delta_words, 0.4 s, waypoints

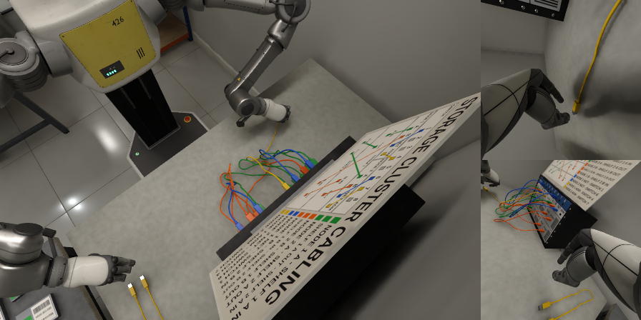R -325 748 -3, 25 97 4, 97 -25 -5, 8, tips 16 34 134, 17 68 135, 7 47 80, -11 43 71. L 160 891 579, 32 71 63, -89 0 46, 14, tips 15 -29 134, 16 -72 136, 7 -47 80, -11 -44 71. Base. Camera 941, -1 93 38, 100 1 0

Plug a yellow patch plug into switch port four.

R right 0 open 1t500500500i500501500m500501500r500500499 L right 6 down 38 away 2 ccw 11 open 1t500501500i500499500m500500500r500500500 B500500500
